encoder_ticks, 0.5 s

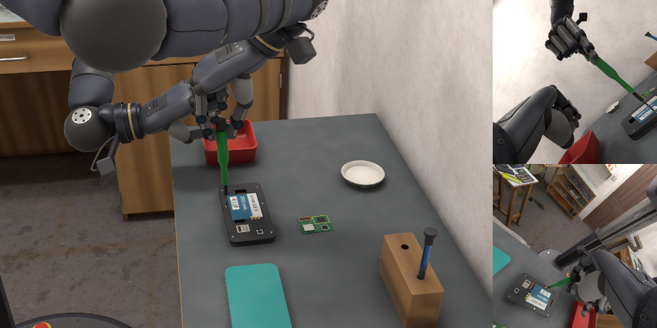R joints 63 21 -85 80 96 -103 -134, 417 -89 1024, -3 10 -99, -98 -22 0, 2, tips 19 35 124, 19 59 126, 6 45 63, -10 43 56, -22 42 50. L joints 15 11 -89 78 -79 -96 103, 415 21 962, 84 25 -49, -51 3 -86, 0, tips 21 -44 80, 18 -48 125, 6 -43 74, -10 -40 67, -22 -39 60. Torso joints 920. Base. Camera 509 -868 1489, -6 83 -56, 100 7 -1
2760,2288,1083,2957,3143,878,524,2,19,35,124,19,59,126,6,45,63,-10,43,56,-22,42,50,2216,2173,1037,2937,1144,961,3217,0,21,-44,80,18,-48,125,6,-43,74,-10,-40,67,-22,-39,60,920,0,0,2048

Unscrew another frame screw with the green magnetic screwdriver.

2685,2430,1177,3070,3184,1122,920,0,22,54,117,20,40,118,6,45,63,-11,42,56,-22,42,50,2215,2173,1037,2936,1144,960,3218,0,21,-44,80,17,-48,124,6,-43,75,-10,-40,67,-22,-39,60,921,0,0,2048
